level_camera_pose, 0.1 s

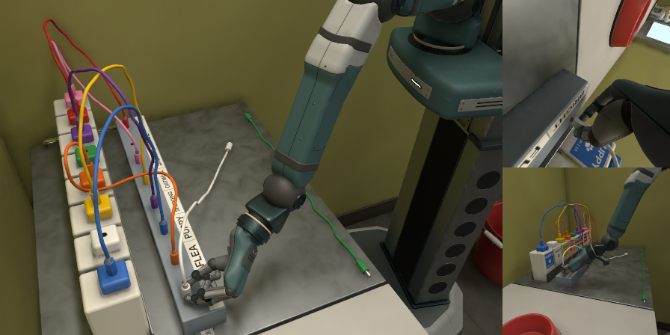R -99 653 458, -90 43 -6, 15 18 -97, 1, tips 14 36 124, 17 61 126, 7 45 63. Base. Camera 726, 1 64 77, 100 -1 0
R475663365410543494515518403001t500500500i500500500m500500500 B500500500

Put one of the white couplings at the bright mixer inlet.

R475663365410543494515518403000t500498500i500502500
